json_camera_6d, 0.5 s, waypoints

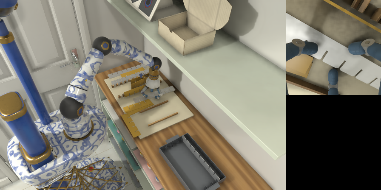R 54 1 1546, -7 72 70, 91 -24 33, 54, tips 0 -35 137, 30 17 136, -30 17 136. Base. Camera 1126, -1 -70 -72
{"arm": {"position": [0.054, 0.001, 1.546], "rotation": [-0.407, -0.655, 0.636, 0.911, -0.242, 0.334], "gripper": 0.054, "thumb": [0.000, -0.035, 0.137], "index": [0.030, 0.017, 0.136], "middle": [-0.030, 0.017, 0.136]}, "base": [0.000, 0.000, 0.000]}

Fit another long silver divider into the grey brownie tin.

{"arm": {"position": [0.054, 0.005, 1.549], "rotation": [-0.407, -0.658, 0.634, 0.911, -0.242, 0.333], "gripper": 0.032, "thumb": [0.000, -0.030, 0.133], "index": [0.025, 0.015, 0.134], "middle": [-0.025, 0.015, 0.134]}, "base": [0.000, -0.001, 0.000]}
